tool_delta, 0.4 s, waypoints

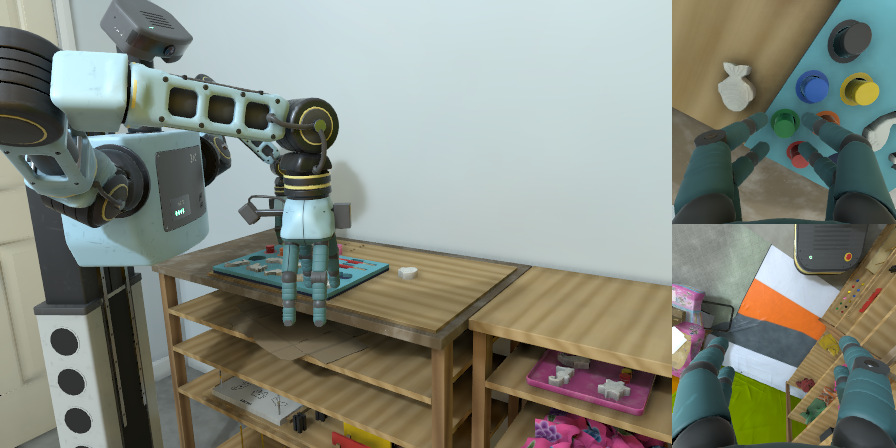R -40 241 643, 0 100 0, 13 0 99, 112, tips 19 -66 131, 19 66 131, -19 66 131, -19 -66 131. L -167 386 1549, 0 100 0, -7 0 -100, 33, tips 19 25 131, 19 -24 131, -19 -24 131, -19 25 131. Base. Camera 452, -1 22 98, 100 4 0

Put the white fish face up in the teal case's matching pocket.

R500500500500500500500i500500500m500500500r500500500 L506489491500499439506t500503500i500496500m500497500r500504500 B500500500
